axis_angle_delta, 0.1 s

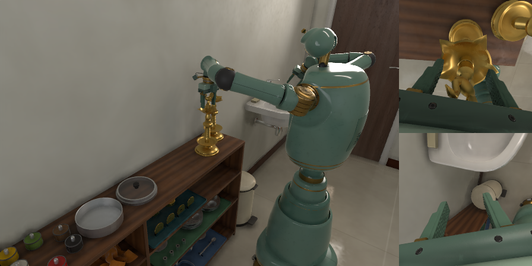R 358 -482 1076, 50 -2 -86, -81 -37 -46, 56. L 539 225 1087, 0 1 -100, -13 -99 -1, 70. Base. Camera -288 1342 1621, 55 -70 -45, -78 -63 2

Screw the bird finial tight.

right position: 0.0 0.0 0.0
left position: 0.0 0.0 0.0; rotation: 0.01 0.00 1.00 21.3; gripper: 3.0
base: 0.0 0.0 0.0
